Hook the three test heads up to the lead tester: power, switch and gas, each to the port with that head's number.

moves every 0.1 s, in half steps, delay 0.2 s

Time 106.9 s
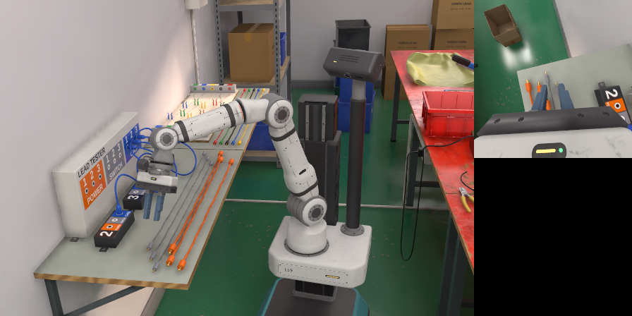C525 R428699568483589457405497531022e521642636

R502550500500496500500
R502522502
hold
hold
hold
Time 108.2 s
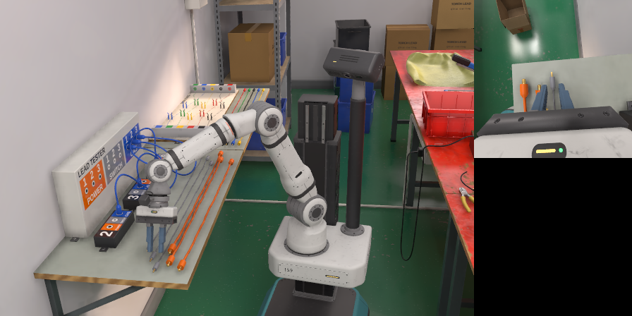C525 R429720562492590458402500519022e513645632

R499542494
R500518500
hold
hold
hold
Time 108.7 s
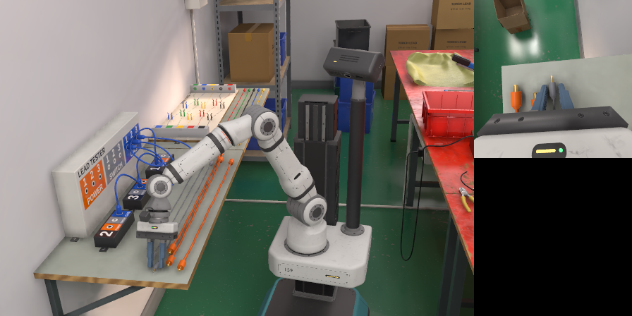C525 R429730559491590457402500519022e510648628

hold
R500506500502500498478
hold
hold
R502506500500500500500
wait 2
R500504500
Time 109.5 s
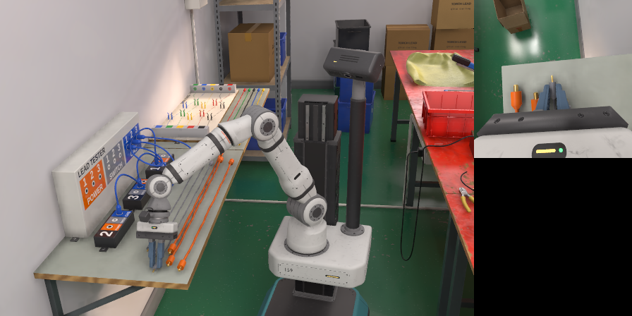C525 R429730559492590458402500519012e510648628

R498500498500500500500
R500486502
R501466506
R504436517500504502500
R505408521500510500500
R508388531500518500500
R509382541500526500500
